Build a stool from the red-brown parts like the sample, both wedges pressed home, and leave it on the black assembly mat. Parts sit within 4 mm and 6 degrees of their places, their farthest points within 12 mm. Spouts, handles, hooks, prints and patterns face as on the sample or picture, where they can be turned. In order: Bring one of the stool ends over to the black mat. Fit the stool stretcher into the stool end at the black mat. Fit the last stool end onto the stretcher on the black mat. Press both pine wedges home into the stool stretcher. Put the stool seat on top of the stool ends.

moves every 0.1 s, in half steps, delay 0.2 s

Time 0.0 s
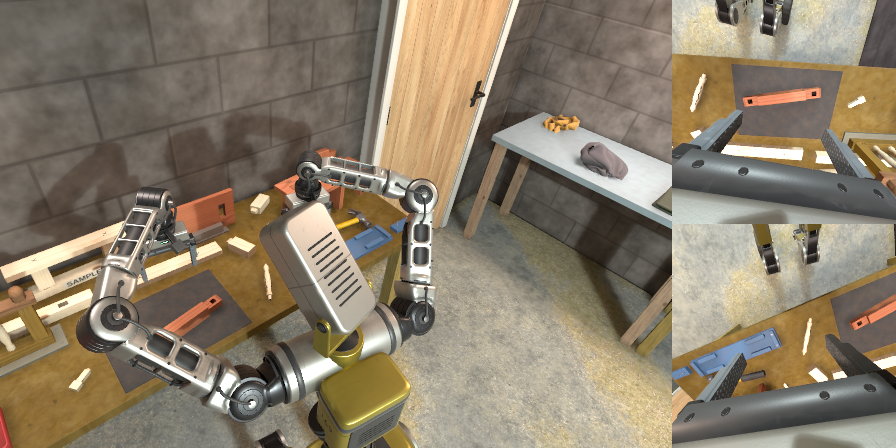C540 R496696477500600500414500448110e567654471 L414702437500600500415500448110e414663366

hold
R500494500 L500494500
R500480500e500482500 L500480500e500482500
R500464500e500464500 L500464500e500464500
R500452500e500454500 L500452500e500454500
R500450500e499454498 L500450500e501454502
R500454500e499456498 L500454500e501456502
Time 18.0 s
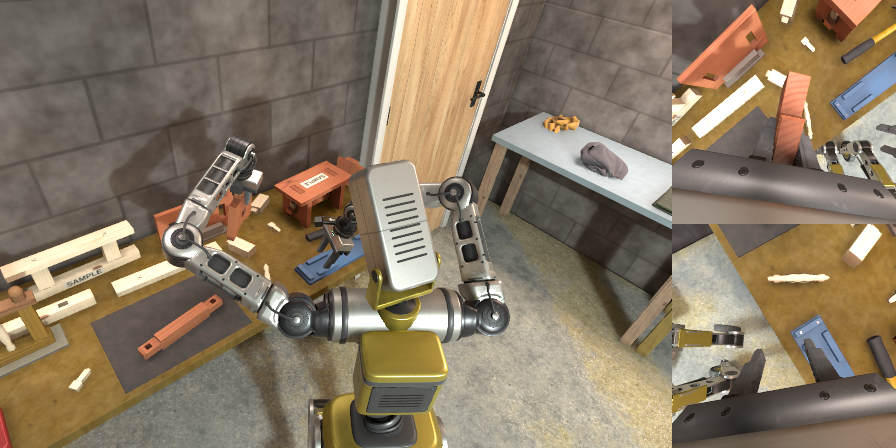C540 R508734484462592499460485591055e589649465 L445693496492596528598513484022e430666415

R503502503 L504500505 B499500506
B507500511
B512500522
R497500499 L495500498 B518501534
B523501545
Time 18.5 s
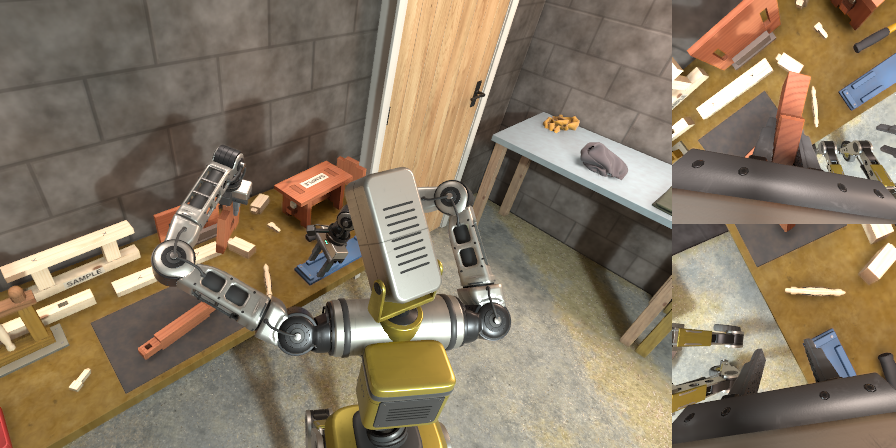C540 R504734480462592497456485588055e585649467 L440693489490596527599514489022e429666408

B528501554
R498500501 B532502561
L499498498 B535502568
R497500499 B538503574
R499500498 B540503577
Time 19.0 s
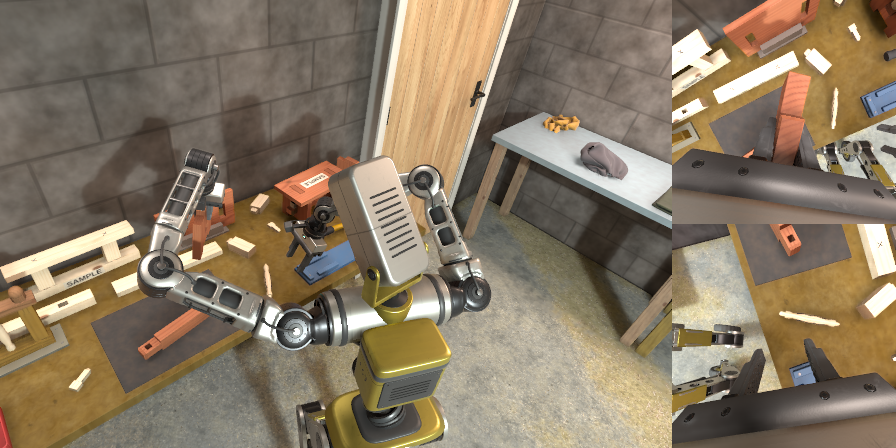C540 R483734483463592490440485578055e564649487 L419693479485596525599513509022e423666397

B541503578
B541503579
B541503578
B539503574
B536502569
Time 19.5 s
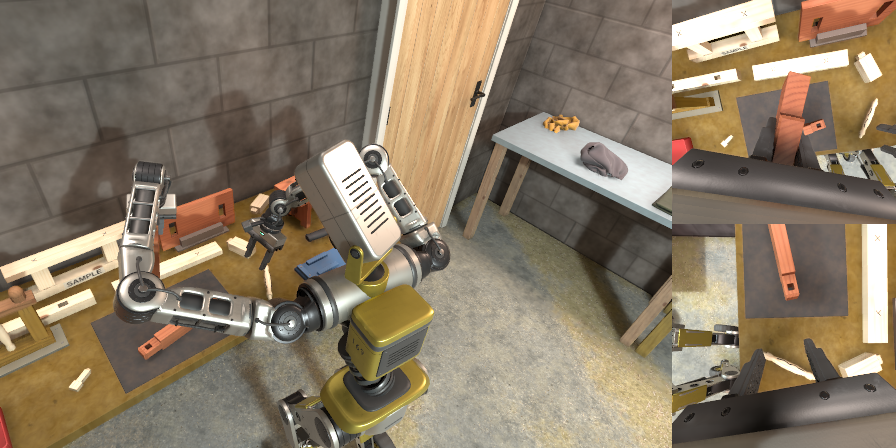C540 R452734479468592479419485557055e528649507 L391693457478596519592513537022e420666380

B533502563
B529502555
B524501546
B518500536
R503498501 L503496501 B513500525
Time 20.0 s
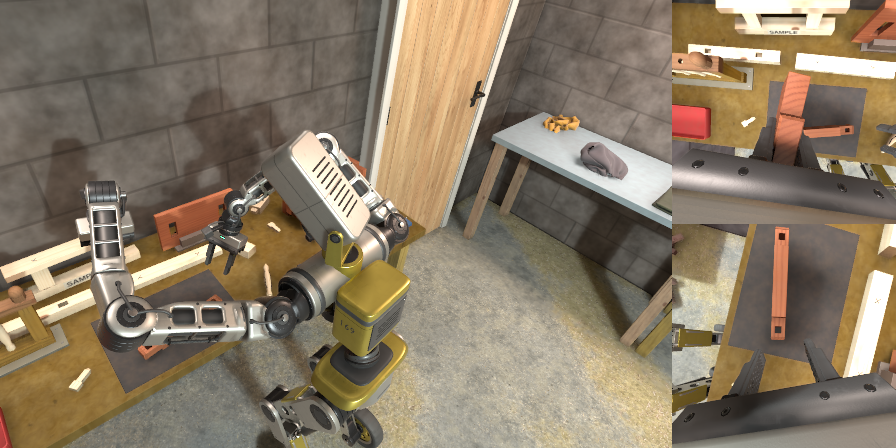C540 R428734470474592472408485536055e498649515 L374693434475596514581513558022e420666366

L503498503 B507500514
R501500502 L501498504
hold
hold
hold
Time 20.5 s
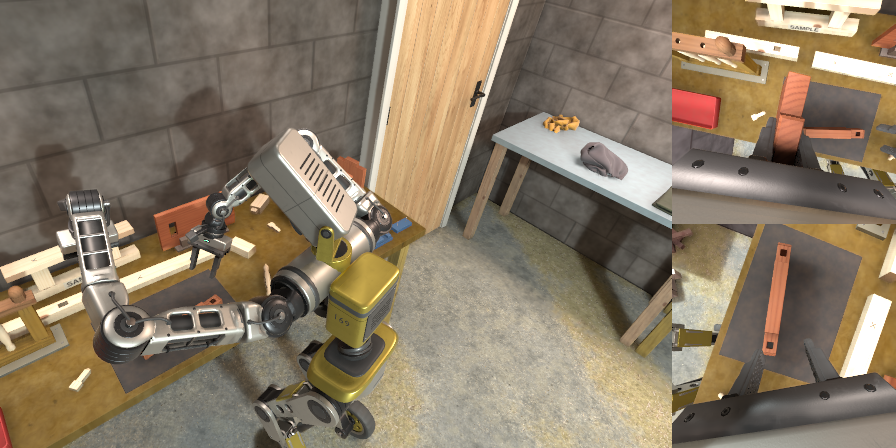C540 R423734467476592471406485530055e491649516 L371693428474596512577513563022e421666364

hold
hold
R505478490504496505500
R504454477508494510500
R497438460508502510500
R490438452502512506500
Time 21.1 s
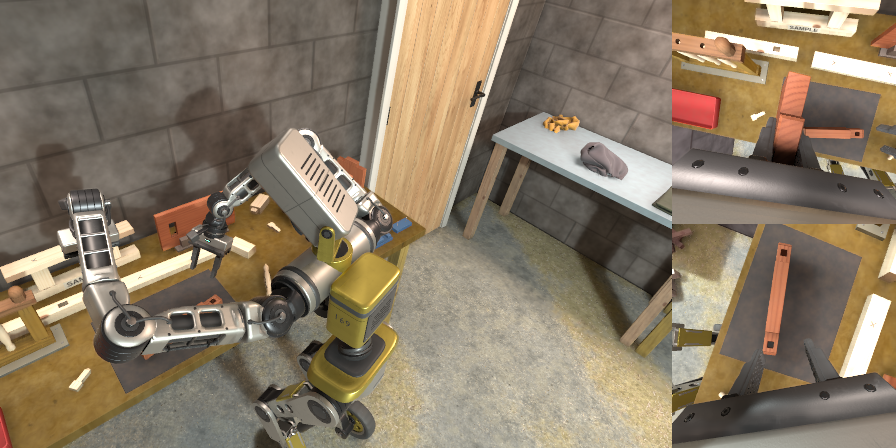C540 R423731466474592472406482528055e493646514 L371693428474596512577513563022e421666364

R480458454496520501500
R474486461490526495500
R473522465484528493500
R477554468482526492500
R483578474483520494500e457552506
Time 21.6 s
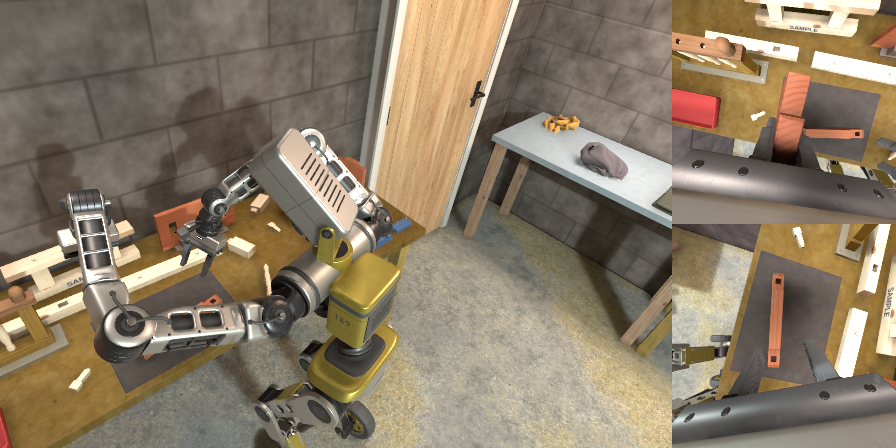C540 R419720455468591475411480541055e493642504 L372693428474596512577513563022e421666364

R490590480481516495500e455568527
R493592483481512495500e460570529
R495586487485510495500e465570525
R497568488488506498500e474560521
R498548490491504499500e482548516
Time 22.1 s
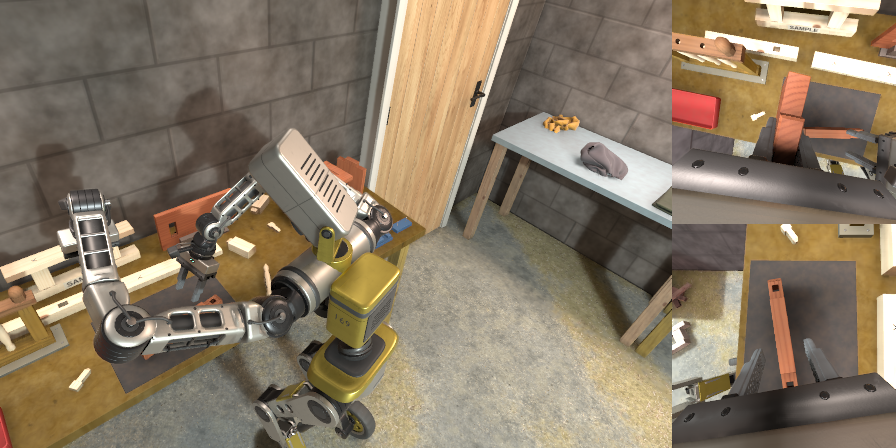C540 R415741449469589465419495558055e482657506 L371693428474596512577513563022e421666364

R499524496e490526508
R497508499499502498500
R500500500
R502500499500500500500
hold
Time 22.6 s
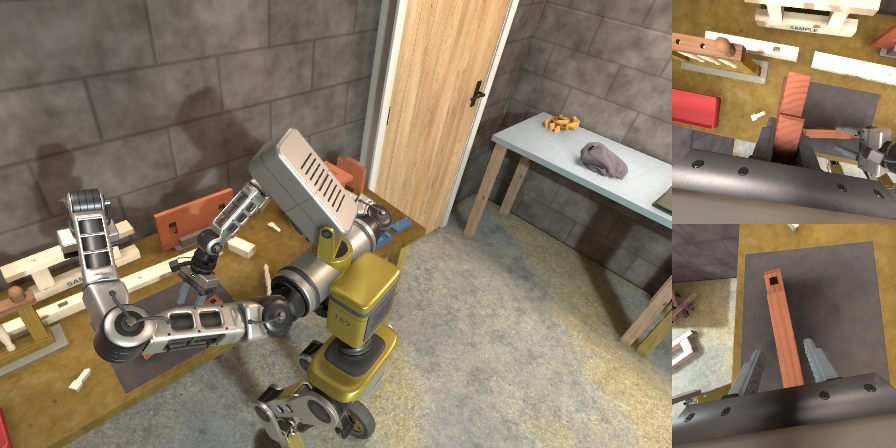C540 R414752446470587461421500562055e478667509 L372693428474596512577513563022e421666364

hold
R499526503e494524507
R499554503e488548513
R501562502e487552510
R500552500e490544506
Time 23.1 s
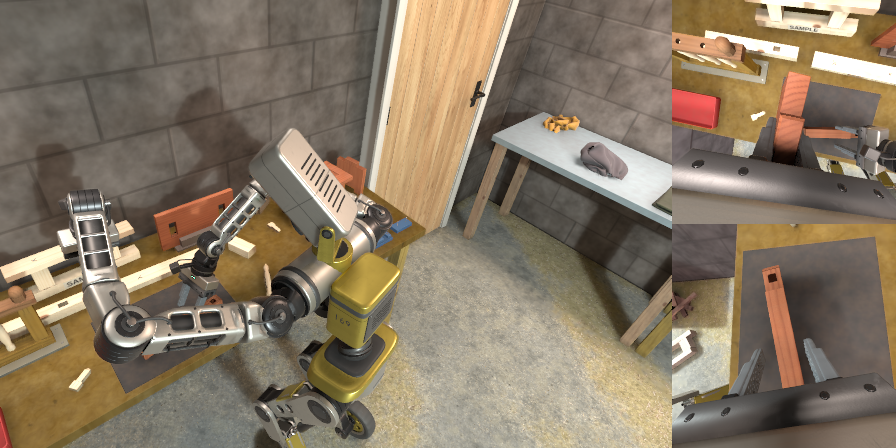C540 R415756447469587461421500562055e477669509 L372693428474596512577513563022e421666364

R502542499e493534503
R500530500e494528502
R500516500
hold
hold
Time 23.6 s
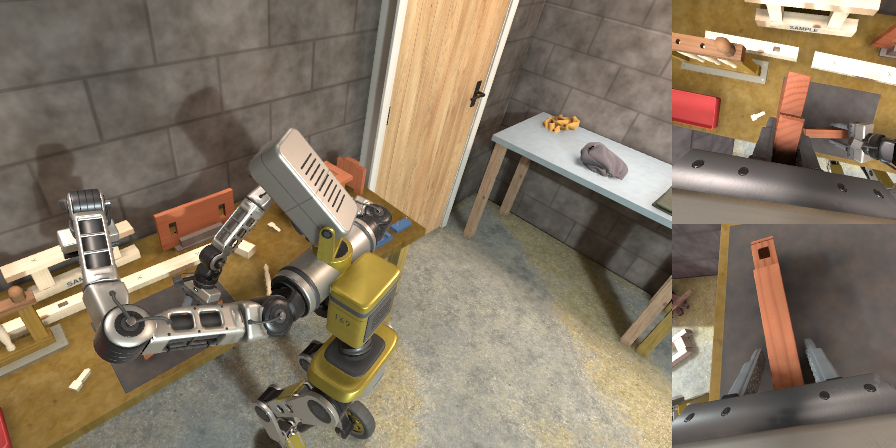C540 R414767447469587461421500562055e475681511 L371693428474596512577513563022e421666364

R500500500500500500460
R500500500500500500460
R500500500500500500463
hold
hold
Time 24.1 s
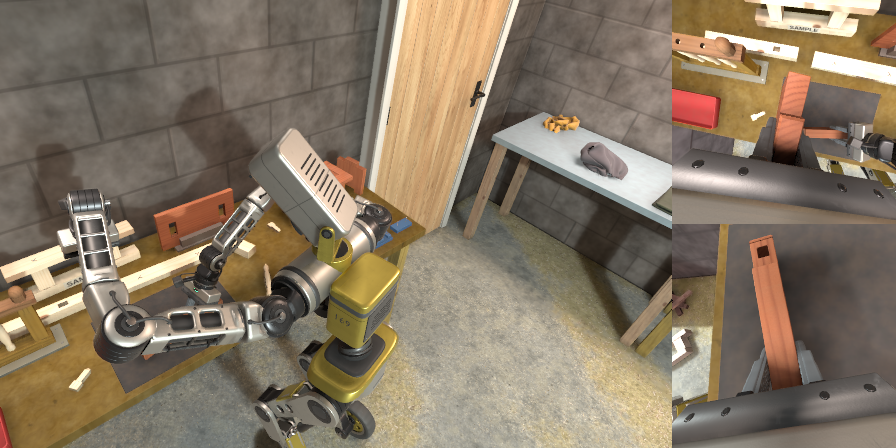C540 R414767447469587461421500562032e475681511 L371693428474596512577513563022e421666364

hold
R501476502e506488510
R504450505500502500500e511480522
R508428516500506500500
R515420526500510500500 L503502501
R521416537500514500500 L513522506501500497500
R526420544500516500500 L527546513504500494500
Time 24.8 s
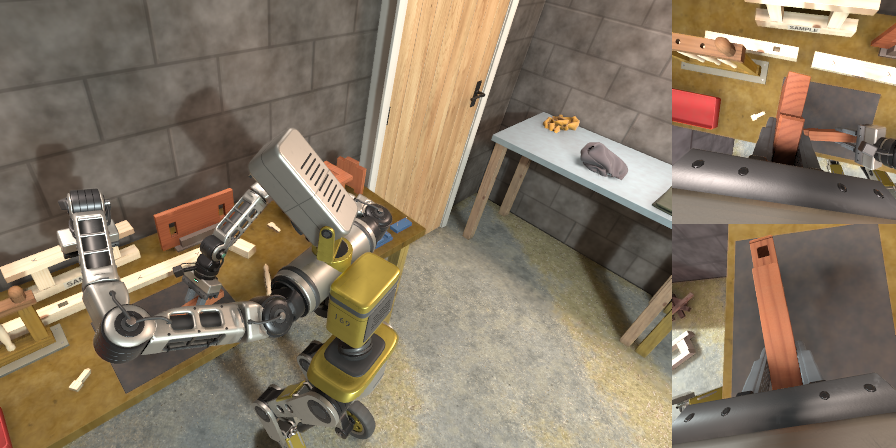C540 R416756449468587462423500564032e477676515 L371693428474596512577513563022e421666364

R527426545500518500500 L540566519506500493500
R526432544500516500500 L545578521508500493500
R520446535500514500500 L547582522507500491500
R514462525499510498500 L545578521507500491500
R507480512 L537562518505500491500
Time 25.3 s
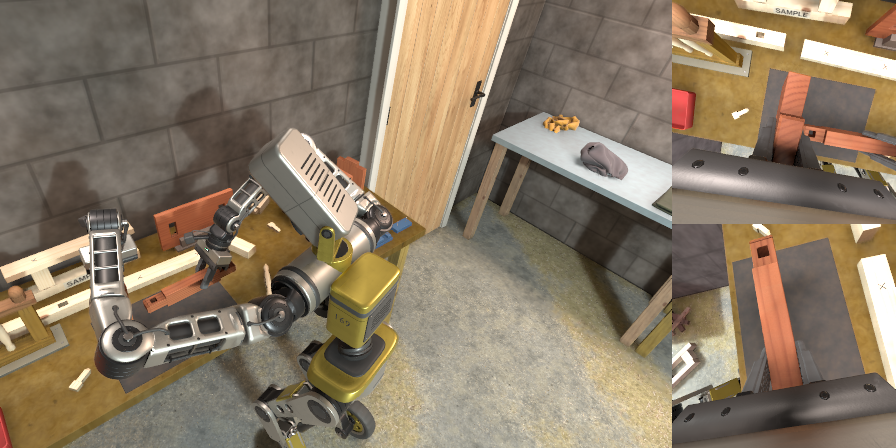C540 R423735461462587468435499576032e490656524 L381711433480596517577505563022e421674359

L527544513504500494500
L514522507
R500500500
L502498499
hold
